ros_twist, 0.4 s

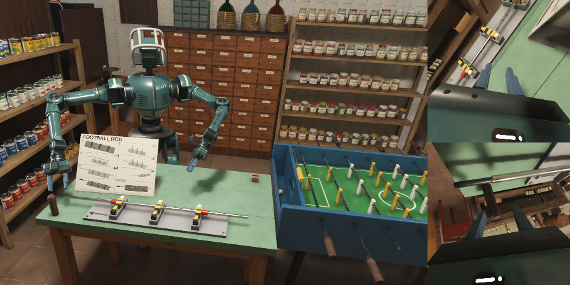R 521 -550 111, 74 -7 -67, 21 97 14, 57. L 635 63 157, 37 -65 -67, -87 2 -50, 32. Base. Camera 1837 -345 927, -82 36 -44, 39 92 4

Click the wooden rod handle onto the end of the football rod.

right_twist: {linear: {x: 0.026, y: -0.045, z: -0.049}, angular: {x: -0.30, y: -0.05, z: 0.13}}
right_gripper: {position: 0.057}
left_twist: {linear: {x: 0.000, y: 0.000, z: 0.000}, angular: {x: 0.00, y: 0.00, z: 0.00}}
left_gripper: {position: 0.032}
cmd_vel: {linear: {x: 0.000, y: 0.000}, angular: {z: 0.000}}
